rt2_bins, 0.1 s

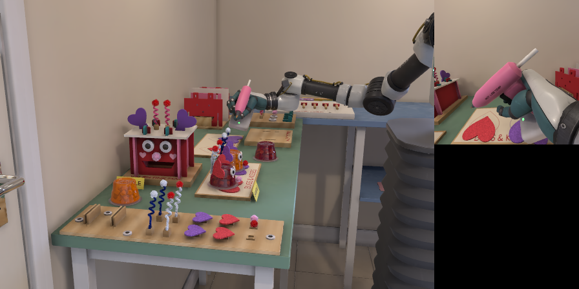R 617 -417 120, 55 68 -49, 81 -29 51, 2, tips 15 17 125, 19 33 100, 6 36 103, -8 23 73, -18 33 96. Base. Camera 345 1119 434, 20 -94 -27, -98 -20 0

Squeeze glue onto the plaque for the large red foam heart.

0 122 124 130 141 131 127 252 128 128 128 128 128 128 128 128 128 128 128 128 128 128 128 128 128 128
